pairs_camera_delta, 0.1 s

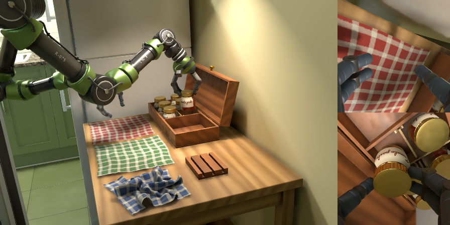R 74 -87 1393, 11 86 49, -97 -1 24, 43, tips 0 -33 144, 12 27 146, -12 27 146. L -239 -16 1492, 40 76 51, 72 -60 34, 59, tips 0 39 145, 12 -37 147, -12 -37 147. Base. Camera 522, -7 -94 -33

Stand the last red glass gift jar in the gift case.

R: position x=+0 y=+3 z=+0 grip=-15 thumb thumb_x=+0 thumb_y=+31 thumb_z=-10 index index_x=+0 index_y=-25 index_z=-8 middle middle_x=+0 middle_y=-25 middle_z=-9 | L: position x=+0 y=+0 z=+0 grip=+1 thumb thumb_x=+0 thumb_y=+0 thumb_z=+0 index index_x=+0 index_y=+0 index_z=+0 middle middle_x=+0 middle_y=+0 middle_z=+0 | base forward=+0 left=+0 turn_left=+0.0
